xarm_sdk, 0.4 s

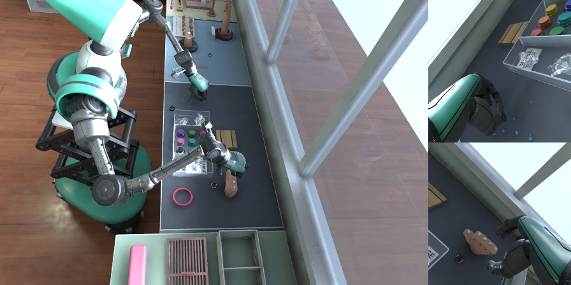R 580 -341 926, 0 1 -100, 97 26 0, 54, tips 15 12 124, 24 81 125, 7 81 125, -10 40 67, -21 39 60. L 462 153 787, 1 0 -100, -89 45 -1, 0, tips 18 -39 106, 20 -51 107, 7 -43 68, -10 -41 61, -21 -40 55. Base. Camera 398 -930 1827, 11 62 -78, 99 0 14
right.set_servo_cartesian([580.0, -340.9, 926.3, -179.8, -0.4, 104.8])
right.set_gripper_position(479)
right.move_thumb(15.1, 12.1, 124.1)
right.move_index(23.9, 81.3, 125.2)
right.move_middle(6.6, 81.1, 125.2)
right.move_ring(-9.7, 39.8, 66.5)
right.move_little(-20.9, 39.1, 59.7)
left.set_servo_cartesian([462.4, 153.1, 787.1, -179.5, 0.2, -116.8])
left.set_gripper_position(0)
left.move_thumb(17.5, -39.3, 106.3)
left.move_index(19.5, -50.9, 107.3)
left.move_middle(6.6, -43.5, 68.3)
left.move_ring(-10.3, -40.9, 61.0)
left.move_little(-21.3, -40.4, 55.1)
base.move(0.0, 0.0, 0.0)

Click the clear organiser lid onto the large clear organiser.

right.set_servo_cartesian([580.0, -340.9, 926.1, -179.8, -0.4, 104.8])
right.set_gripper_position(475)
right.move_thumb(15.2, 12.2, 124.0)
right.move_index(23.8, 80.8, 125.0)
right.move_middle(6.5, 81.2, 125.5)
right.move_ring(-9.8, 40.2, 66.0)
right.move_little(-20.6, 39.1, 59.8)
left.set_servo_cartesian([463.1, 153.1, 805.2, -179.6, 0.2, -116.8])
left.move_thumb(17.3, -42.0, 105.9)
left.move_index(19.8, -49.4, 106.8)
left.move_middle(6.6, -43.5, 68.7)
left.move_ring(-10.4, -41.0, 61.3)
left.move_little(-20.9, -40.4, 55.1)
base.move(-0.1, 0.1, 0.0)
